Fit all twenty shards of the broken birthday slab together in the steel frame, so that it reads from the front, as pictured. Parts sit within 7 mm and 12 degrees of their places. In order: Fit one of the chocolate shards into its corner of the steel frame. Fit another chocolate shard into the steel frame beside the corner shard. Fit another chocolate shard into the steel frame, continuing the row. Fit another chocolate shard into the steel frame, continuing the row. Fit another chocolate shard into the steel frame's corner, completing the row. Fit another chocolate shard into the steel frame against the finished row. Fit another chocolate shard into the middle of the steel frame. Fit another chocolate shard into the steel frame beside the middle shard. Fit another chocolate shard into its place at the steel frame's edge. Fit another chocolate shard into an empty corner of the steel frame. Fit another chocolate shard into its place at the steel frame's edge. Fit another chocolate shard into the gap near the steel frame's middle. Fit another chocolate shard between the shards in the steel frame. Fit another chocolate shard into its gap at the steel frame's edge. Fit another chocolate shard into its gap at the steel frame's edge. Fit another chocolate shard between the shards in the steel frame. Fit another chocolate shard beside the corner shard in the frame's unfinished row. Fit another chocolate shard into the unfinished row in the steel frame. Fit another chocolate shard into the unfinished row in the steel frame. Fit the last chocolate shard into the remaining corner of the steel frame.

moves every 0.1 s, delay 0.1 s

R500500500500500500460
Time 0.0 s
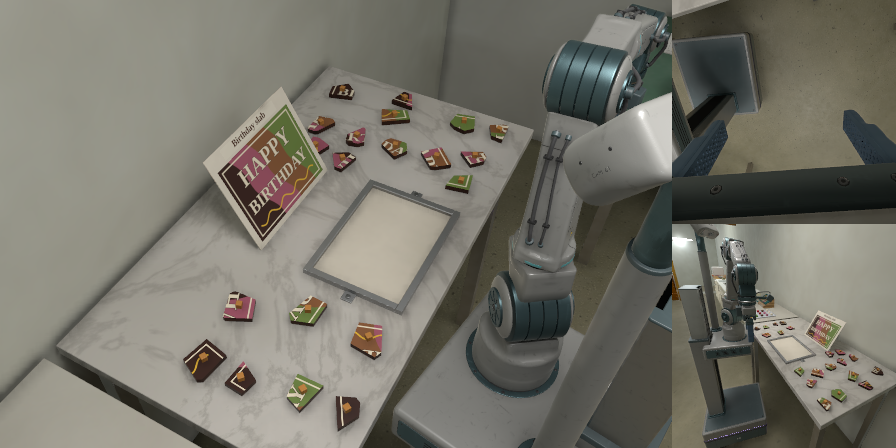C547 R629712506499600500563501578110e582630436

R489501496500499500460
R473504489500498500460
R457505482500497500460
R449506478500496500460
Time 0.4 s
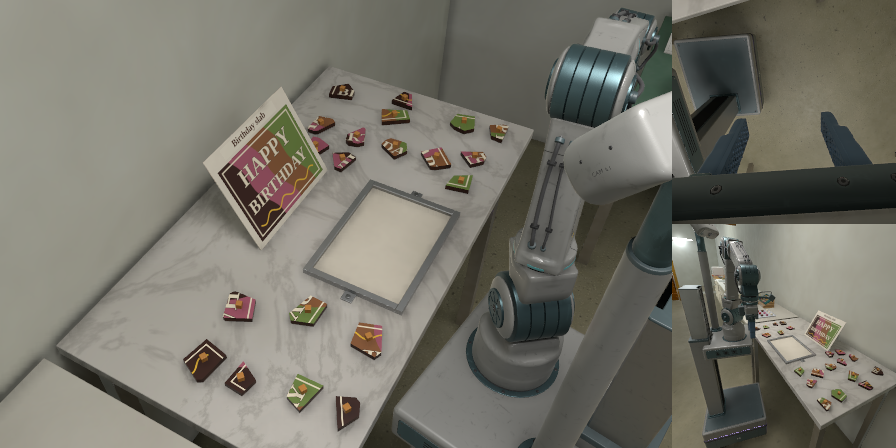C547 R620713502499600500561501579037e582628428

R444507476500495500488
R440508474500494500500
R437509473500495500500
R436509472500496500500
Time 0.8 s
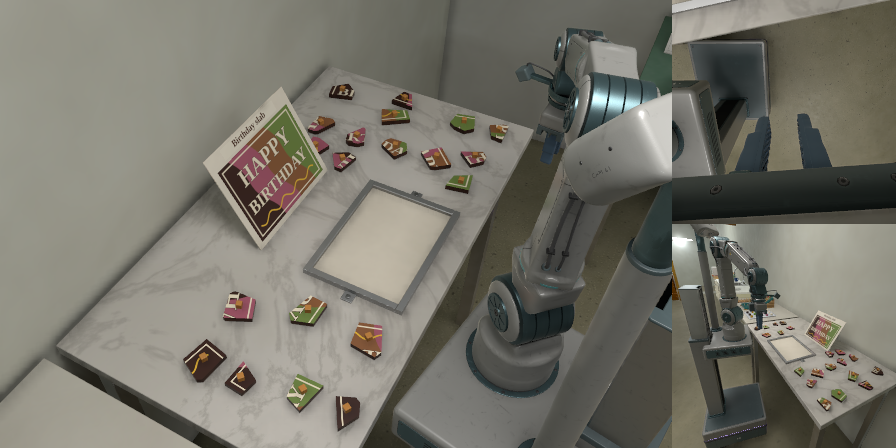C547 R596716492500600500555500583025e584627411

R437509472500496501500
R437509472500496501500
R437510471
R437511470499498501500
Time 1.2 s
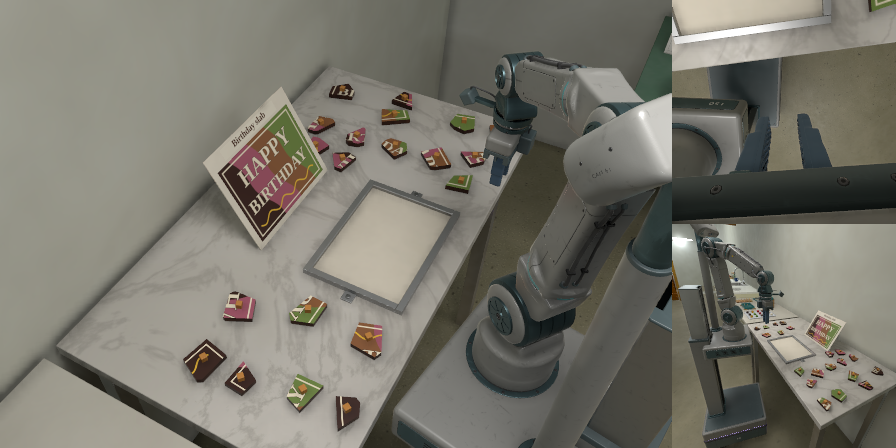C547 R570720481501600500551499586025e587628401

R438511469499498501500
R438511469500498501500
R438511468
R438511467499499501500
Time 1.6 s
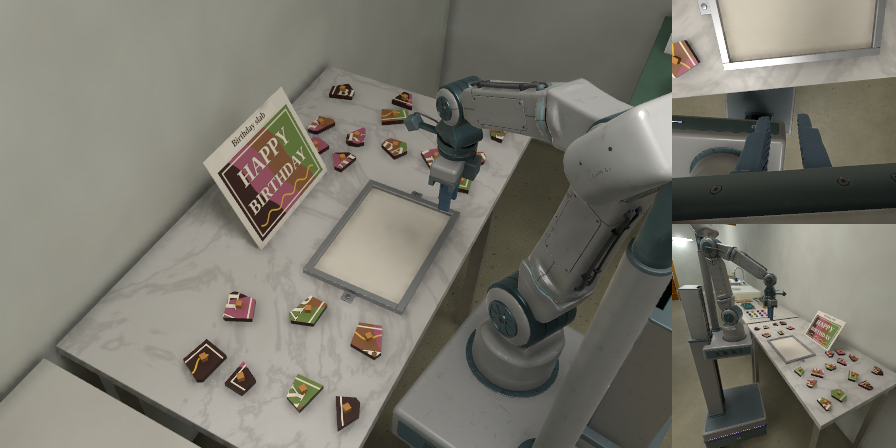C547 R543725467501600501549499587025e587628401

R438512466
R438512466
R439513465
R440513464
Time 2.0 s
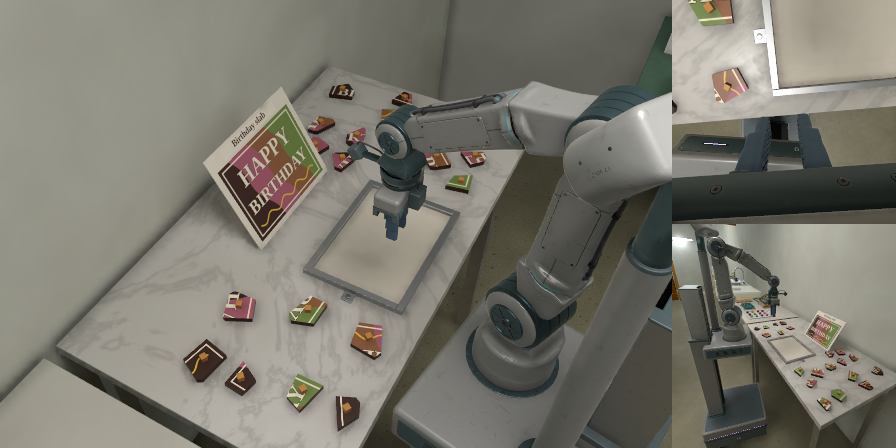C547 R519730454501600500549499587025e581627408

R440514463
R441515462
R441516462
R442517462
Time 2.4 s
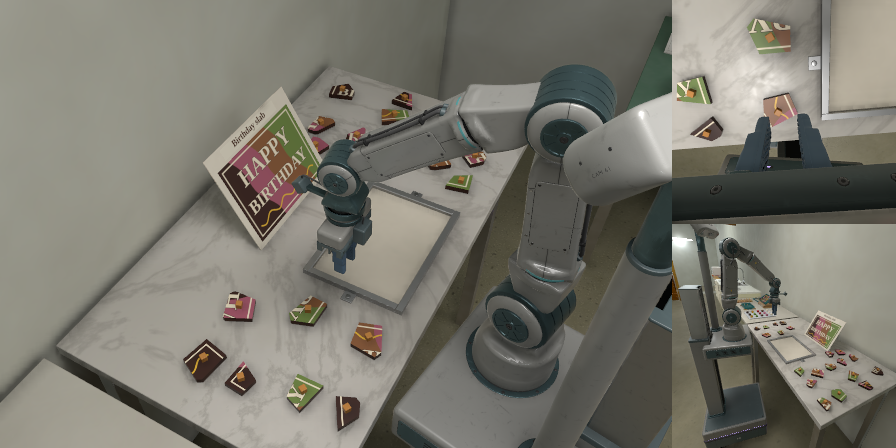C547 R495736439501600500549499587025e567628419

R442518462
R443520462
R444522462499500501500
R445525462
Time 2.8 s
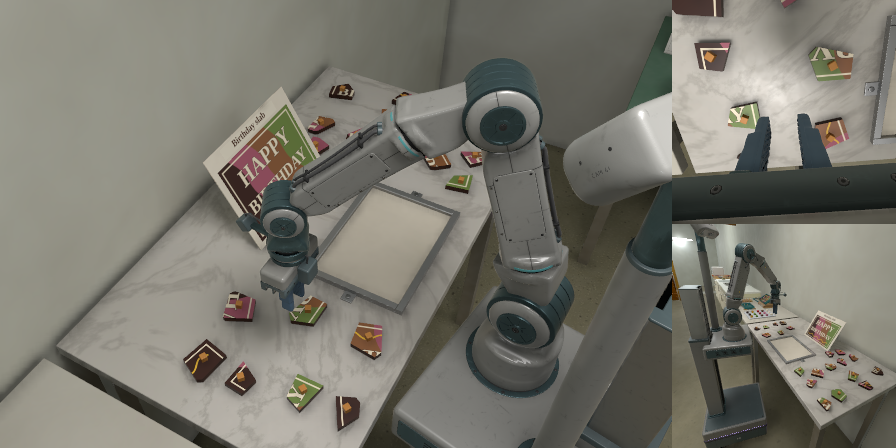C547 R476743426501600500548499587025e547634428

R449528465e445526508
R455532469
R466532477
R479529487
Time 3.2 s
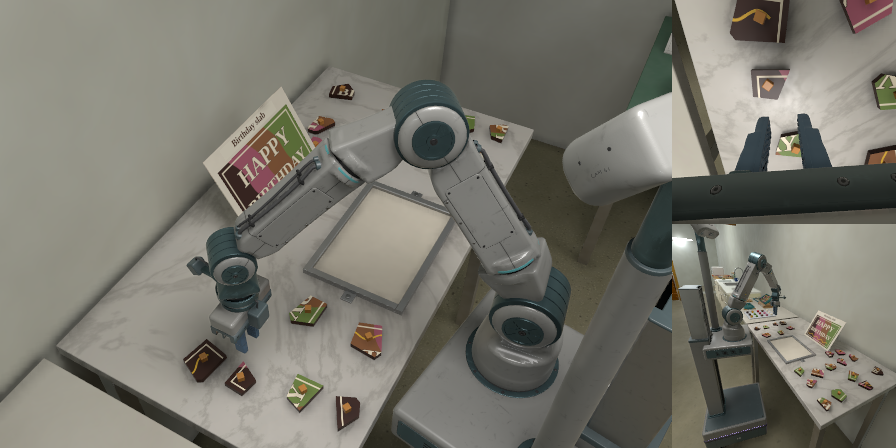C547 R458755413501600500548499588025e526644430

R490520495
hold
hold
hold
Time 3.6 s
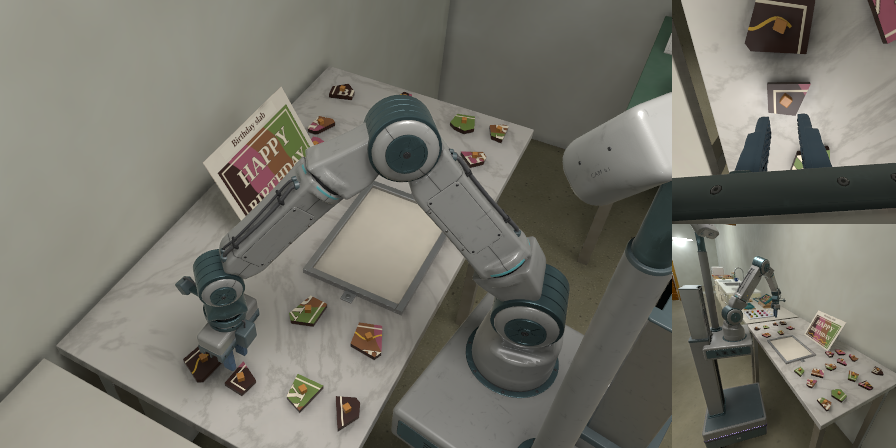C547 R455760412501600500548500588025e522647429

hold
hold
R500501500500501500500
R500505500500507500500
R500509501500516500500
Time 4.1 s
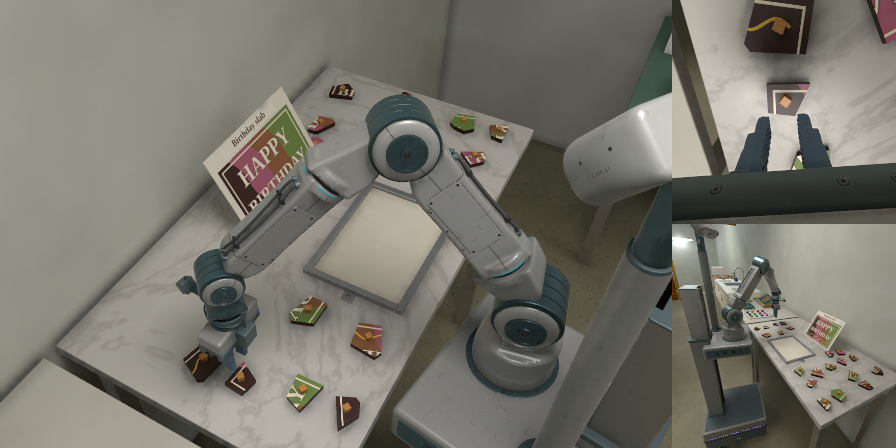C547 R455761412501600500554500584025e522647429

R500512501500525500500
R501513501500530500500
R501514501500533500500
R500514500500533500500
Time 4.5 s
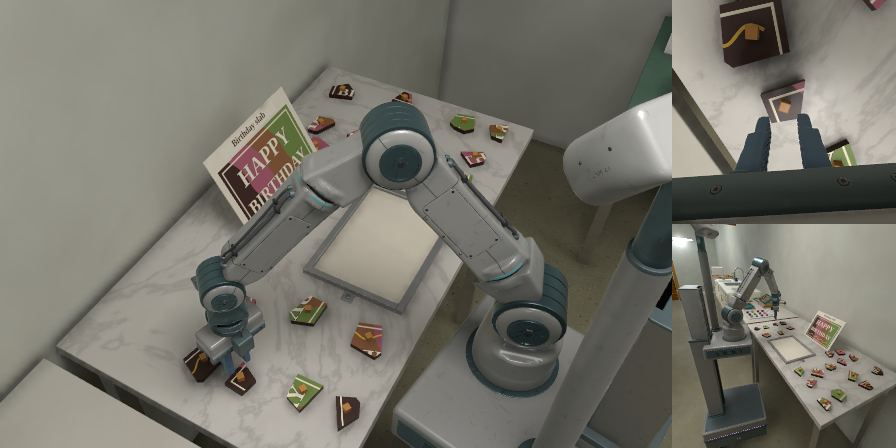C547 R455766412500600500580500559025e519648426

R500514500500529500500
R500512500500522500500
R501507501500512500500
hold
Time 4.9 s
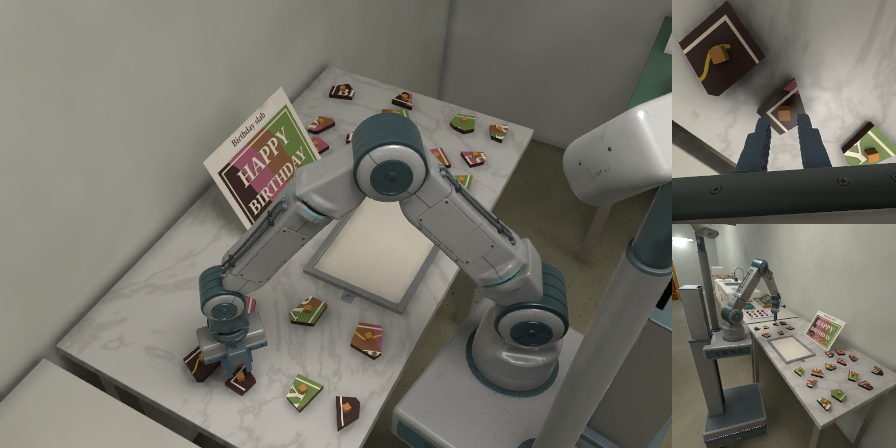C547 R455771412501600500595499531025e517650422

hold
hold
R500506500
R500511500
R500515500
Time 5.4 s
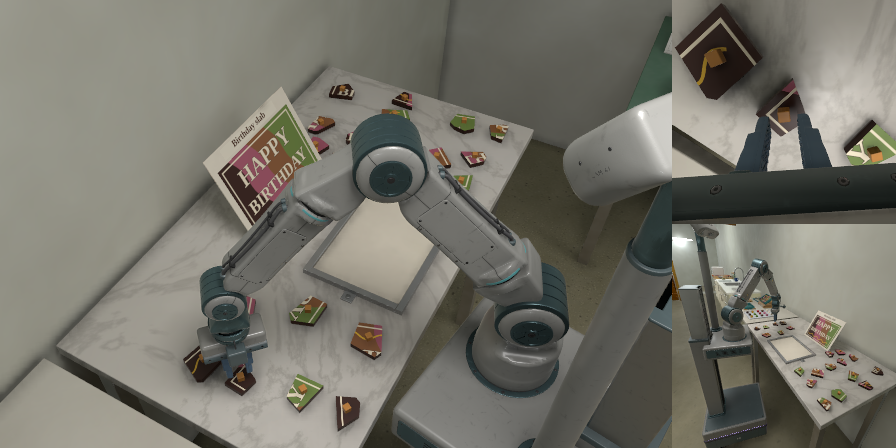C547 R456773413501600500595499531025e516651422

R500513499
R501509500
hold
R500500500
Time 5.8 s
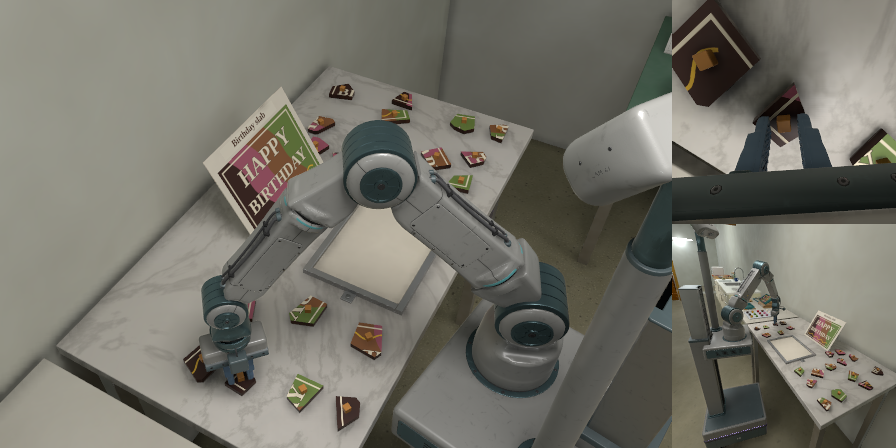C547 R456777412501600500595499531025e514653422

hold
hold
hold
R500500501500500500486
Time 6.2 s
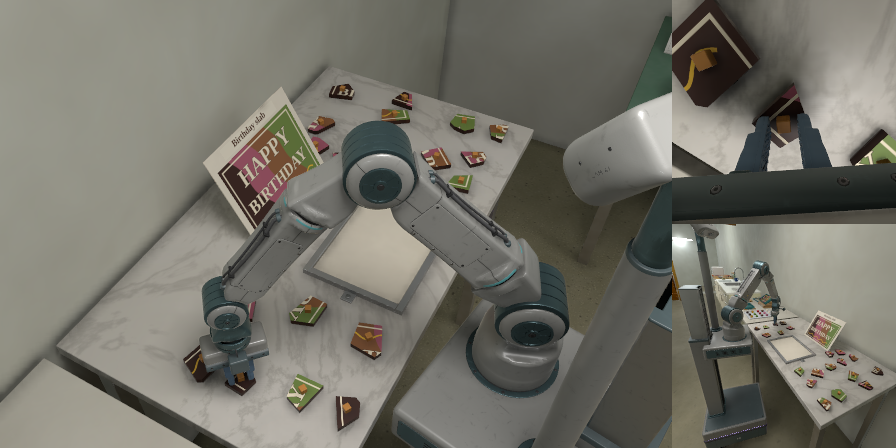C547 R456777412501600500595499531025e514653422

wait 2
R500500500
hold
R500499500
R500497500
R500490500
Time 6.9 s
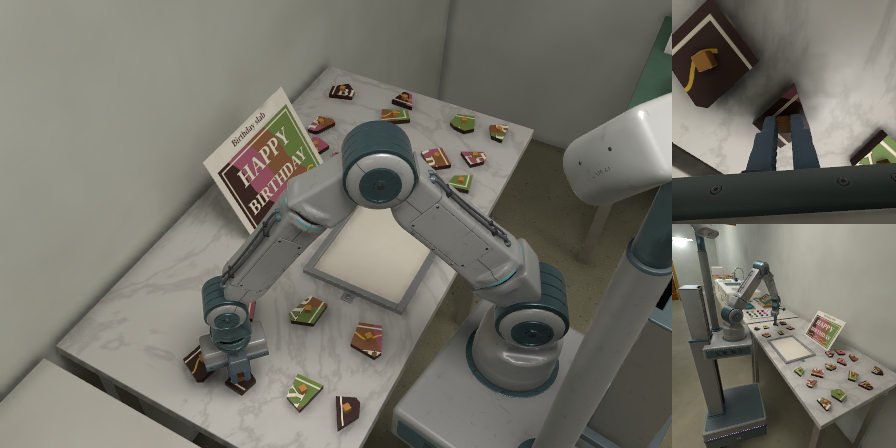C547 R456776412501600500595499531013e514653422

R502481502
R509473515500499500500
R517471531
R526478548500498500500e530481524
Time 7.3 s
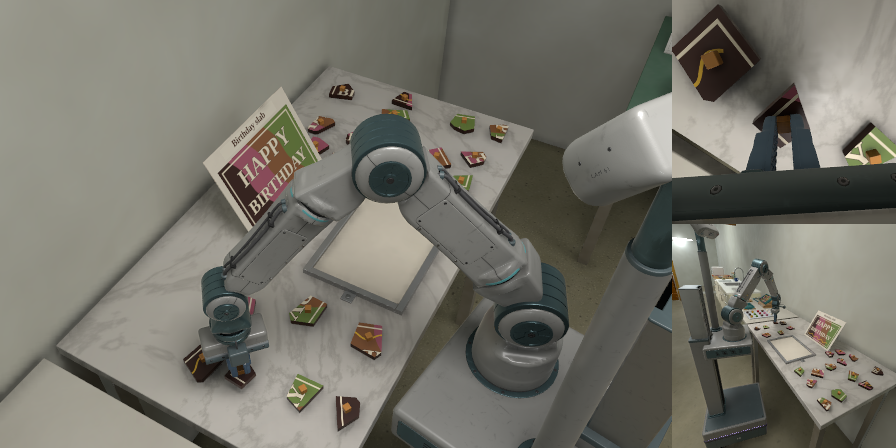C547 R458768416501600500595499532013e521647425

R531488557500497500500
R533496562500497500500
R534498563500497500500
R534500563500497499500
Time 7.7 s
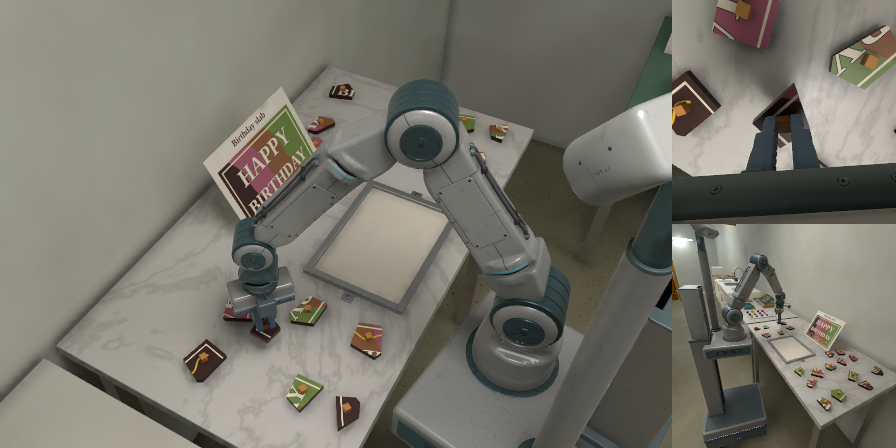C547 R470764438500600500594500535013e533641435

R534500563500497499500
R534501562500497500500
R534501562501497500500
R532506558
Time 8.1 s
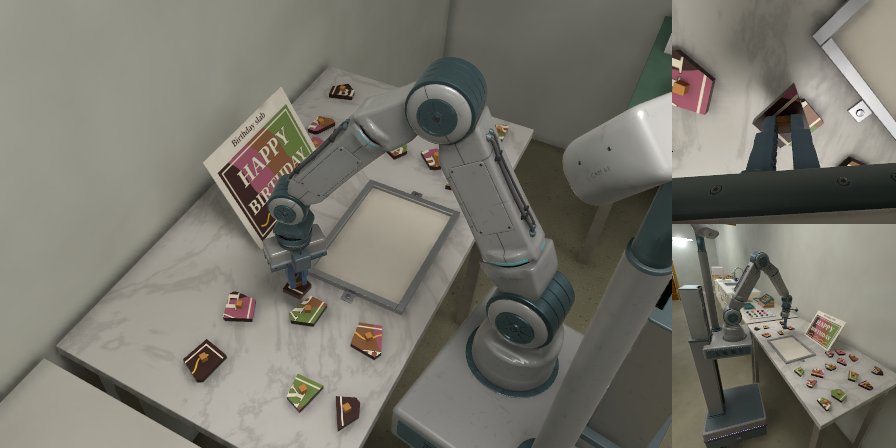C547 R486764466500600500592500540013e541640444

R527511551
R518516534500499500500
R510517518
R504512506
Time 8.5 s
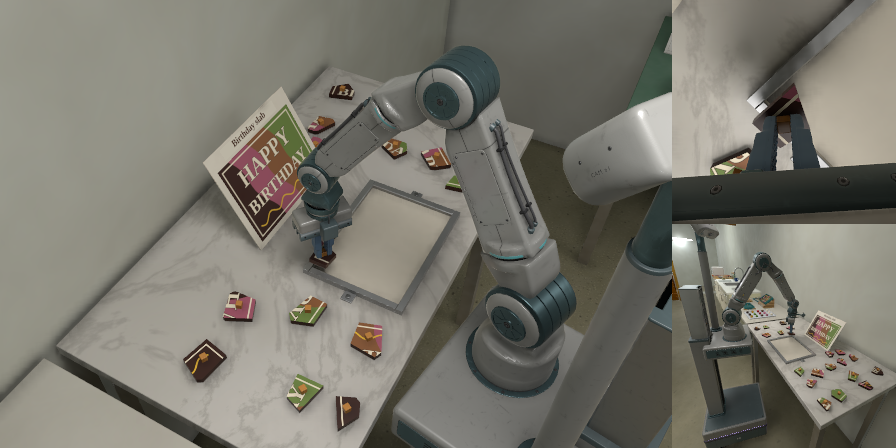C547 R494769481500600499591500541013e543643453

hold
hold
hold
hold
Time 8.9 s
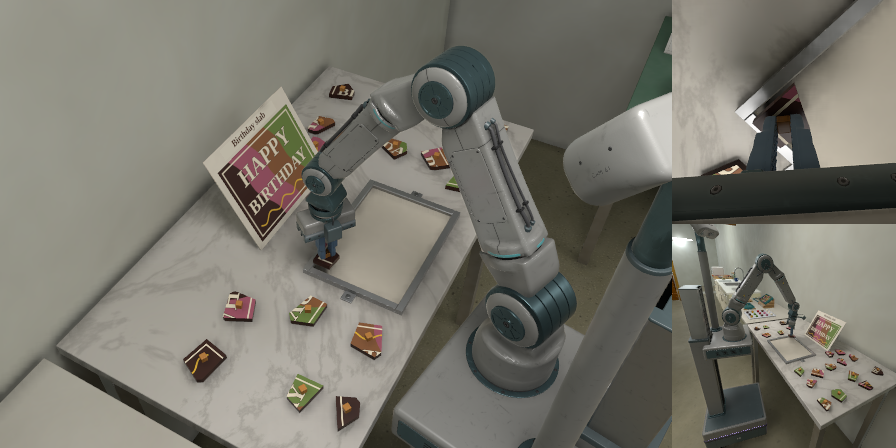C547 R495771482500600500591500541013e542643453

R500501500500501500500
R501502500500503500500
R501503500
R500504500e500502504
R500507500
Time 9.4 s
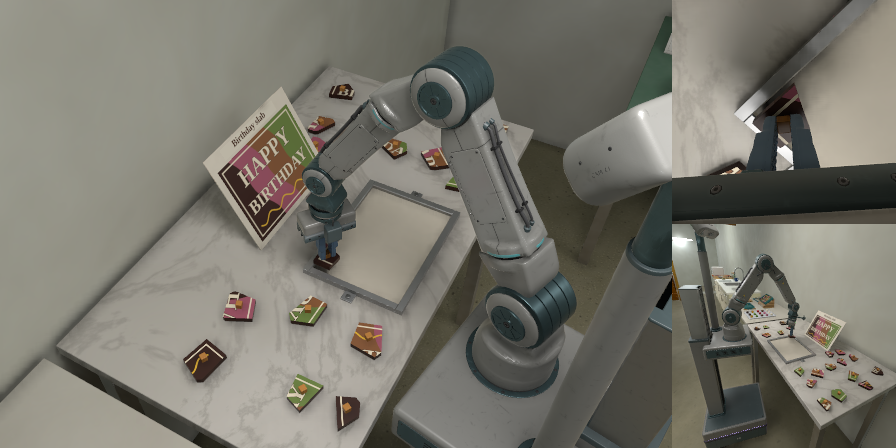C547 R495772482500600500592500539013e542644454

R500509501
R500509500
R499507500
hold
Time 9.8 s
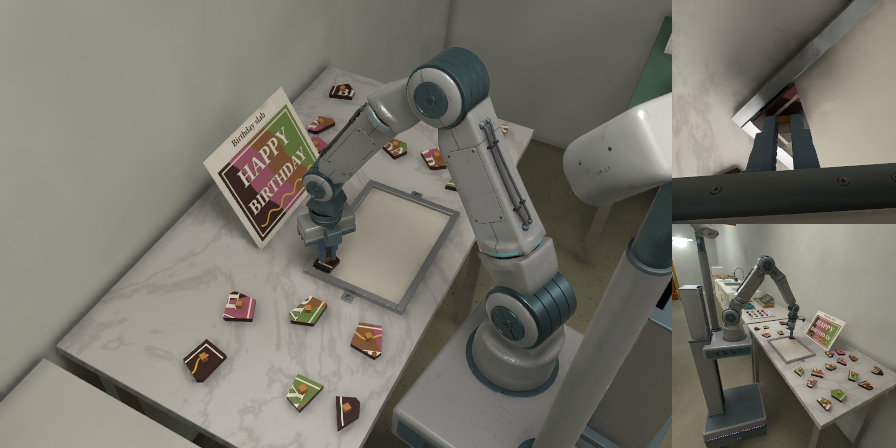C547 R495775482500600500592500539013e540646456

hold
hold
R500500500500500500508
hold
hold
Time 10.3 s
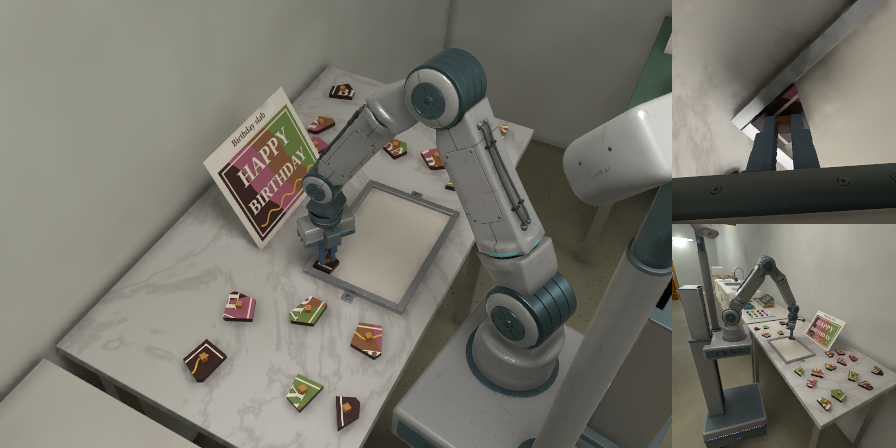C547 R495776482500600500592500539021e540646456

hold
R500495500
R499486500
R491478494500503500500
R478474485500507500500
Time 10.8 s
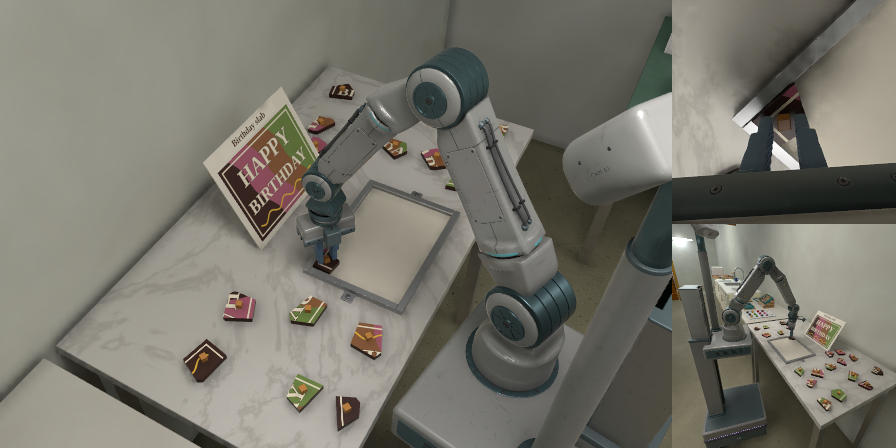C547 R495772482500600500592500538021e542644453

R462478474500511500500
R450485467500515500500
R444494463500518500500
R442499462500519500500
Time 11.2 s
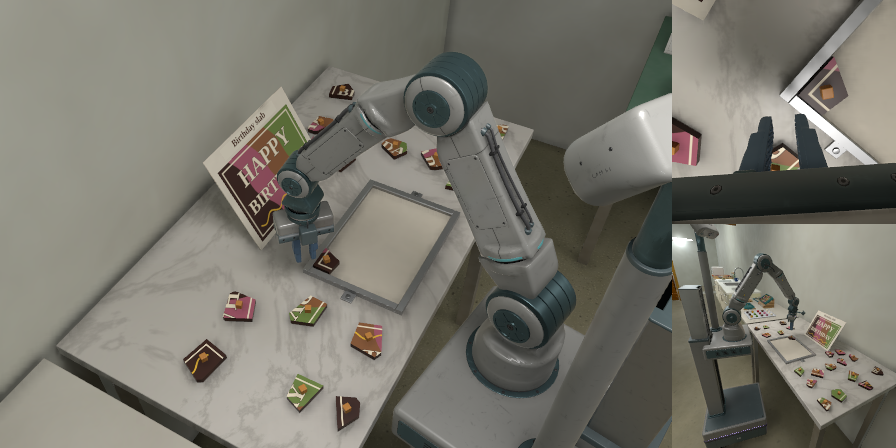C547 R479764471500600500598500522021e534644445

R445501463500518500500
R450503465500515500500
R460506472500511500500
R472509481500507501500e481514495
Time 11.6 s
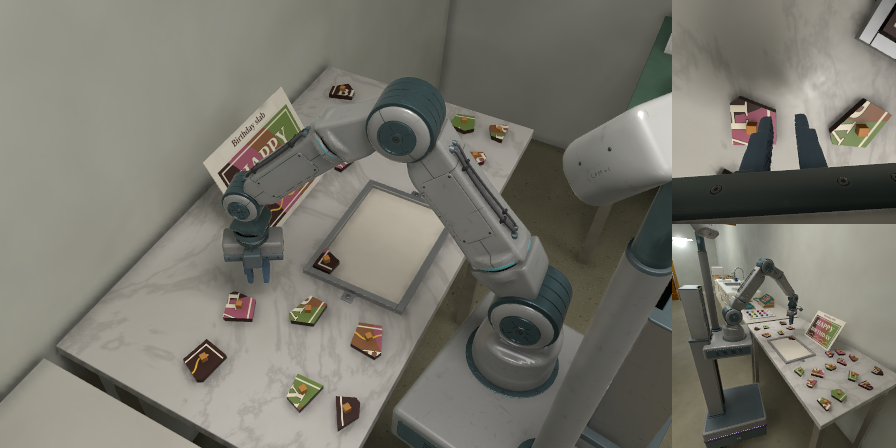C547 R457765457501600500600499499021e520651439

R485508491500504501500
R494504497
hold
hold
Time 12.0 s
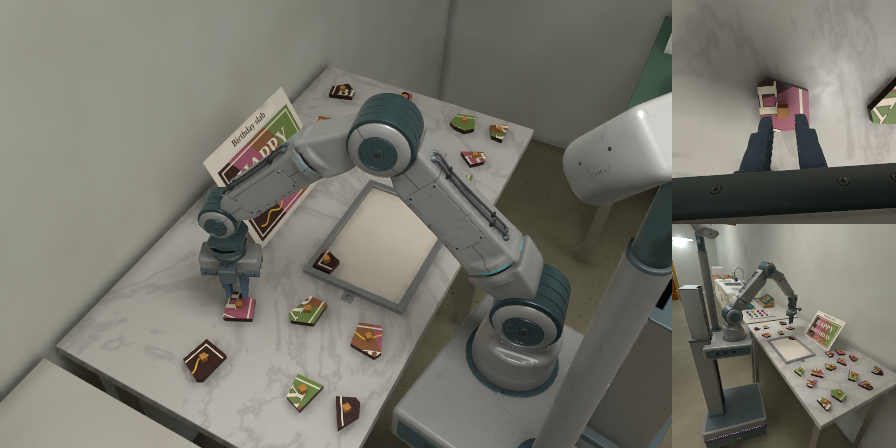C547 R451768454501600500600499494021e517654439

hold
hold
hold
R500509500500501500500
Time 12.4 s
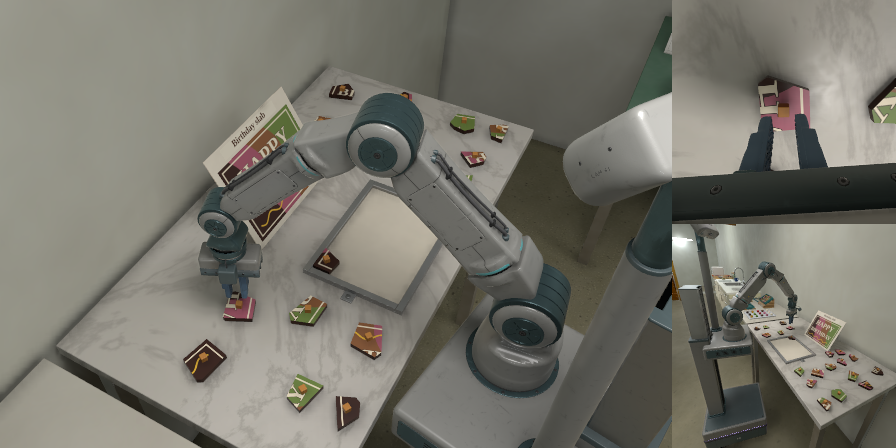C547 R451768454501600500600499494021e517653439

R500518500
R500524500499501500500
R500521500
R501513501
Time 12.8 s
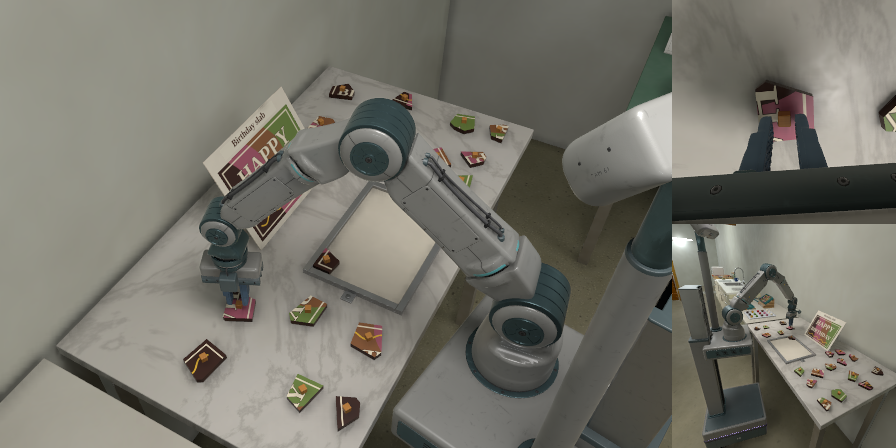C547 R451776454501600499600499492021e514657440

hold
R500500500
hold
hold
R500500500500500500491
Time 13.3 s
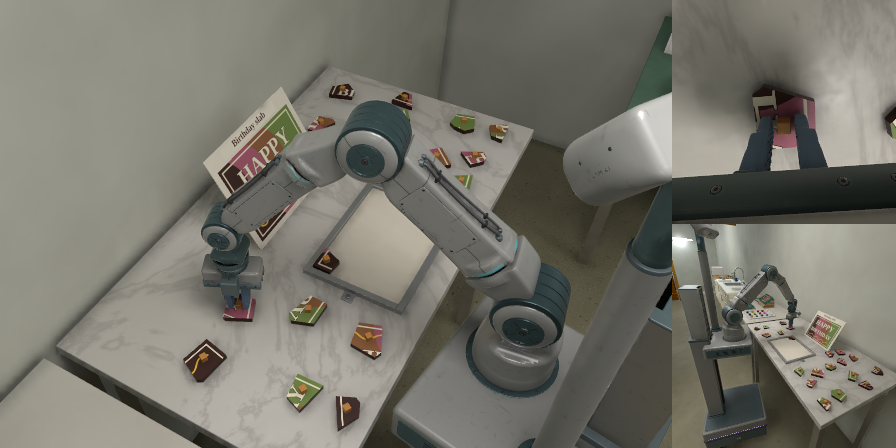C547 R451777454500600499600500492021e513658440

hold
hold
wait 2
R500499500
R500494500500499500500
